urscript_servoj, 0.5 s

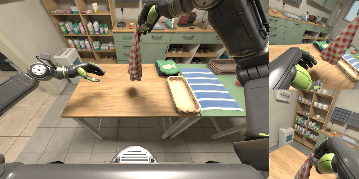R joints 94 34 -53 106 70 -75 60, 503 -22 425, 19 49 -85, 91 25 34, 0, tips 15 52 119, 21 60 126, 4 54 124, -12 51 122, -27 53 109. L joints 44 71 -40 110 124 -42 18, 453 182 235, -17 -84 -51, -96 26 -9, 42, tips 15 -19 124, 21 -75 125, 4 -75 125, -12 -76 122, -28 -78 109. Torso joints 384. Base. Head 0 50. Camera 100 1 548, 64 0 -77, 0 -100 0
servoj([1.6422, 0.5881, -0.9279, 1.8514, 1.2131, -1.3102, 1.0502]) # right
rq_move(255) # right
set_thumb([0.015, 0.052, 0.119]) # right
set_index([0.021, 0.060, 0.126]) # right
set_middle([0.004, 0.054, 0.124]) # right
set_ring([-0.012, 0.051, 0.122]) # right
set_little([-0.027, 0.053, 0.109]) # right
servoj([0.7687, 1.2397, -0.7062, 1.9187, 2.1577, -0.7328, 0.3185]) # left
rq_move(144) # left
set_thumb([0.015, -0.019, 0.124]) # left
set_index([0.021, -0.075, 0.125]) # left
set_middle([0.004, -0.075, 0.125]) # left
set_ring([-0.012, -0.076, 0.122]) # left
set_little([-0.028, -0.078, 0.109]) # left
set_torso([0.384])
set_base([0.000, 0.000, 0.0000])
set_head([-0.0014, 0.8717])

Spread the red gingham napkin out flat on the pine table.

servoj([1.6496, 0.5844, -0.9285, 1.8414, 1.2175, -1.3115, 1.0466]) # right
set_thumb([0.019, 0.070, 0.108]) # right
set_index([0.020, 0.038, 0.117]) # right
set_middle([0.005, 0.048, 0.121]) # right
servoj([0.7793, 1.2405, -0.7081, 1.9189, 2.1568, -0.7372, 0.3270]) # left
set_thumb([0.015, -0.018, 0.124]) # left
set_torso([0.329])
